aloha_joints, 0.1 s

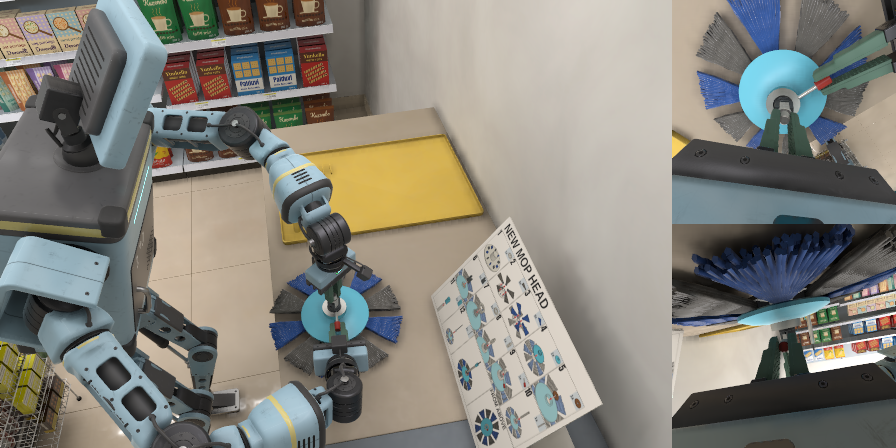R joints 71 49 -72 78 -36 60 -95, 510 -179 70, 0 94 -35, -100 0 0, 13. L joints 115 -15 -117 54 -64 73 13, 506 -106 103, -2 0 -100, -75 -66 1, 13. Torso joints 479. Base. Camera 507 -802 1073, 2 69 -73, 100 -8 -5
[2.009, -0.255, -2.049, 0.939, -1.116, 1.270, 0.232, 0.11, 1.238, 0.858, -1.260, 1.355, -0.624, 1.039, -1.656, 0.11, 0.479, 0.000, 0.000, 0.000]

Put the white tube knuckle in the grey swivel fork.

[2.010, -0.268, -2.066, 0.925, -1.101, 1.268, 0.391, 0.07, 1.240, 0.858, -1.259, 1.354, -0.624, 1.041, -1.656, 0.07, 0.478, 0.000, 0.000, 0.000]
